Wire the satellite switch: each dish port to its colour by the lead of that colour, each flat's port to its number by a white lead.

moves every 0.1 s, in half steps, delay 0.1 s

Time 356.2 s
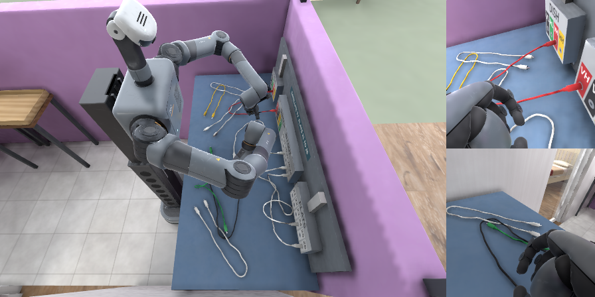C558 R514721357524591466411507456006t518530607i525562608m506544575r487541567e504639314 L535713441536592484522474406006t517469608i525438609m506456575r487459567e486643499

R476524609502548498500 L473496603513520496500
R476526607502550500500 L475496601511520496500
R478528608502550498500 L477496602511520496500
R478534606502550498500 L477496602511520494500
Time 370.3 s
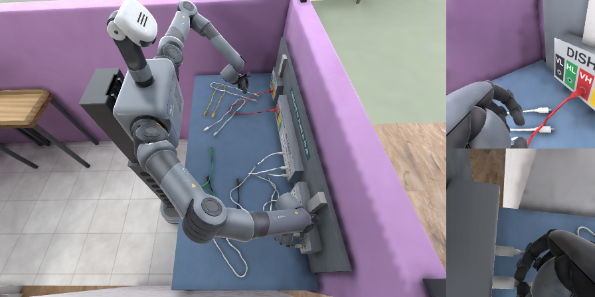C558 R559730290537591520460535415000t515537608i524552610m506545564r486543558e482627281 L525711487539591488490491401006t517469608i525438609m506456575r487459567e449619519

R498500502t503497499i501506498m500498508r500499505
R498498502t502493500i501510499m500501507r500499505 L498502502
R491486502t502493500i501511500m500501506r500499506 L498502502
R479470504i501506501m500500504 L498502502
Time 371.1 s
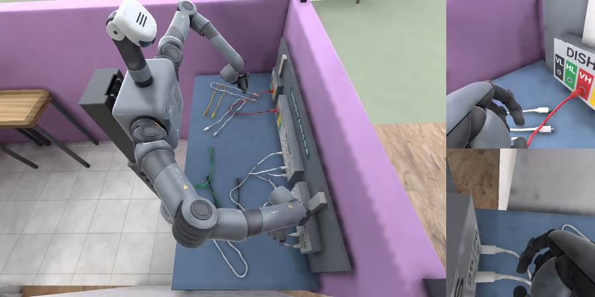C558 R551723295538591517455535417006t517530608i525563609m506544575r487541566e477622279 L525711487539591488489491401006t517469608i525438609m506456575r487459567e449619519

R449498600494540501500
R451502601493540503500
R451502601493540503500
R451502599495540503500
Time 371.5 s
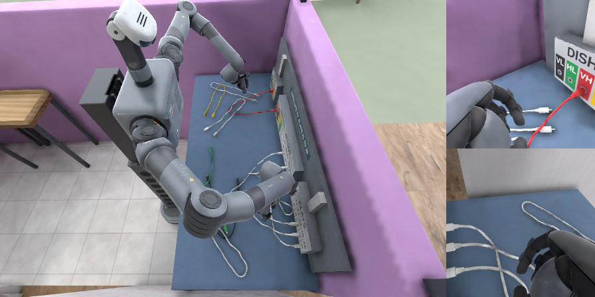C558 R539721315541591502434531432006t517530608i525562609m506544575r487541566e484621284 L525711488539591488489491401006t517469608i525438609m506456575r487459567e449619519

R451504601495540503500
R453506601495540503500
R455506601495540503500
R457506600495538503500
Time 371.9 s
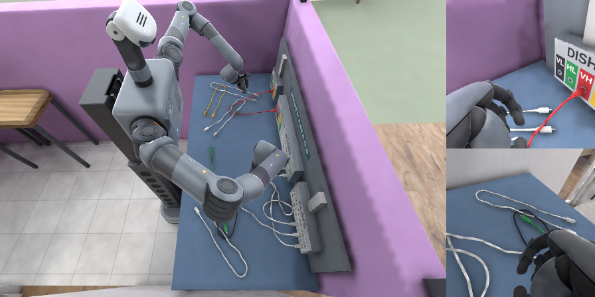C558 R528721336537592486416527453006t517531608i525562609m506544575r487541566e494626294 L524711487539591488489491401006t517469608i525438609m506456575r487459567e449619519

R457508600497538506500e539528566
R457508600497538506500
R457508600497540504500
R457510600497538504500
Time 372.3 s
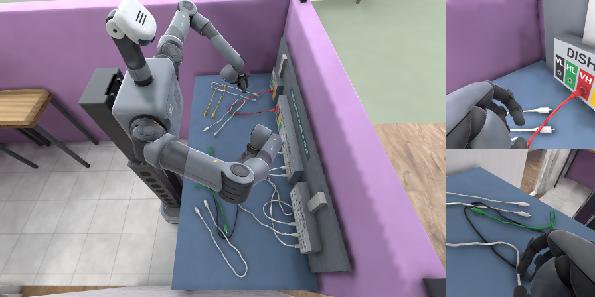C558 R518722357528592473405523478006t517531608i525562609m506544575r487541566e503633308 L525711487539591488489491401006t517469608i525438609m506456575r487459567e449618519

R459508600497538506500
R459510598499538506500
R459512598499540504500
R459512598499540504500
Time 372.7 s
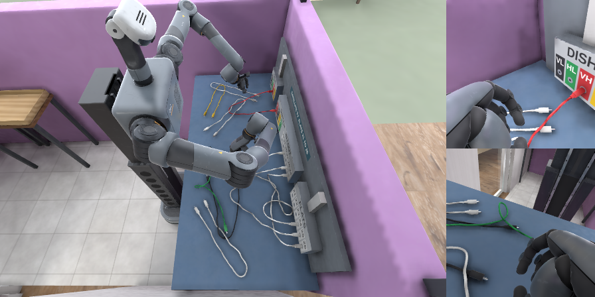C558 R508723378515592464402519506006t517531608i525562609m506544575r487541566e506641322 L525711487539591488489491401006t517469608i525438609m506456575r487459567e449619519

R460512596499538506500
R462514597501538506500
R462516597501540504500
R459516598501540504500
